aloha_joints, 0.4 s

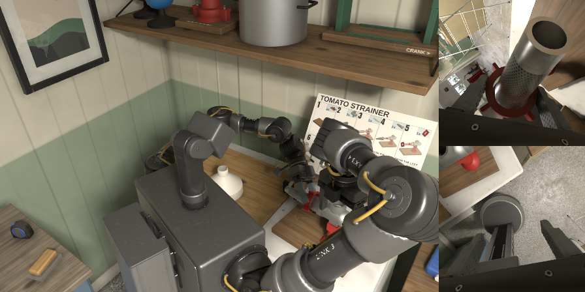R joints 159 31 -114 128 -64 54 -173, 342 -202 390, 0 0 -100, 0 -100 0, 85. L joints 86 33 -88 95 -47 35 101, 508 40 171, -27 -78 -56, 80 15 -58, 71. Torso joints 731. Base. Camera -235 -622 1076, 42 71 -56, 84 -54 -6
[1.504, 0.578, -1.530, 1.656, -0.824, 0.610, 1.755, 0.65, 2.773, 0.537, -1.985, 2.228, -1.109, 0.944, -3.014, 0.77, 0.731, 0.000, 0.000, 0.000]

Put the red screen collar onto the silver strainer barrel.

[1.499, 0.511, -1.520, 1.611, -0.820, 0.588, 1.772, 0.56, 2.774, 0.538, -1.984, 2.229, -1.108, 0.945, -3.013, 0.77, 0.731, 0.000, 0.000, 0.000]
